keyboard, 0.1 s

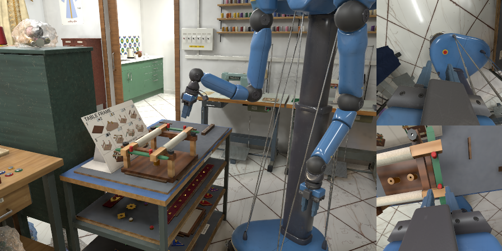R -14 420 1507, -25 96 11, 39 0 92, 31. L 541 759 1120, 0 100 0, -60 0 80, 38. Base. Camera 1436, 0 30 95, 100 0 0

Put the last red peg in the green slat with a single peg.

esc
